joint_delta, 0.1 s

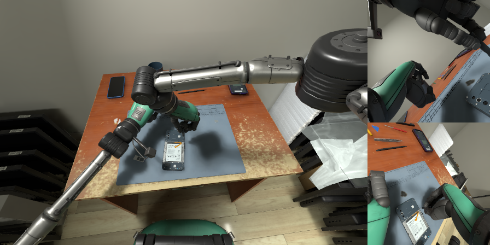R joints 98 8 -103 93 76 -106 147, 438 5 842, -13 5 -99, 44 -89 -10, 0, tips 13 38 124, 21 48 122, 4 54 123, -9 33 67, -19 34 62. L joints 6 29 -24 111 -5 -8 22, 548 95 824, 73 -26 -63, -52 38 -76, 10, tips 17 -29 107, 18 -65 108, 6 -43 74, -10 -40 66, -21 -40 60. Torso joints 217. Base. Head 0 44. Camera 148 0 1257, 60 0 -80, 0 -100 0

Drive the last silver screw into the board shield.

R499500499500500501499501t498508497i500499500m501495498r500500500l501500500 L501500500500500500500499t500500500i500501500m500500500r500500499l500500500 B500500500 E500500
